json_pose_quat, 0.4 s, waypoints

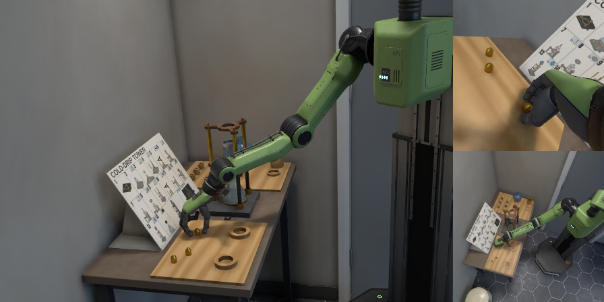R 627 -365 16, 0 0 -100, 88 -48 0, 30, tips 15 24 125, 24 70 126, 6 69 126, -10 40 66. Base. Camera 1326 913 780, -52 -79 -32, -82 57 -8
{"arm": {"position": [0.627, -0.365, 0.016], "rotation": [0.001, -0.860, -0.510, -0.001], "gripper": 0.030, "thumb": [0.015, 0.024, 0.125], "index": [0.024, 0.070, 0.126], "middle": [0.006, 0.069, 0.126], "ring": [-0.010, 0.040, 0.066]}, "base": [0.000, 0.000, 0.000]}

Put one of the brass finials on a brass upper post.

{"arm": {"position": [0.627, -0.365, 0.015], "rotation": [0.000, -0.861, -0.509, 0.000], "gripper": 0.017, "thumb": [0.015, 0.030, 0.125], "index": [0.024, 0.062, 0.126], "middle": [0.006, 0.063, 0.126]}}
